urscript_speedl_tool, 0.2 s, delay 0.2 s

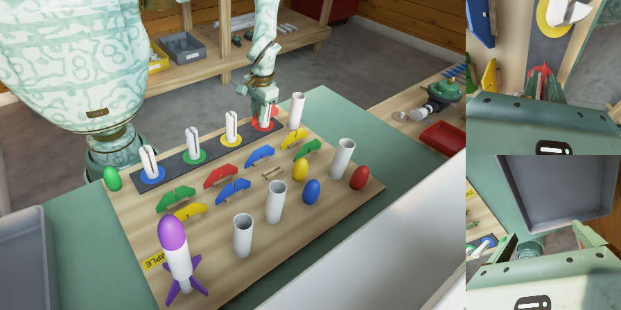R -475 371 254, 0 100 0, -90 0 -43, 110. L 83 545 710, 0 100 1, -56 -1 83, 21. Base. Camera 620, 1 71 70, 100 -1 0

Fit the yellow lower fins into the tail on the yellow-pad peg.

speedl(in_tool([0.000, 0.000, 0.000, 0.00, 0.00, 0.00]), a=5) # right
rq_move(0) # right
speedl(in_tool([-0.001, 0.001, -0.174, 0.00, 0.00, 0.00]), a=5) # left
rq_move(206) # left
set_base([0.000, 0.000, 0.00])
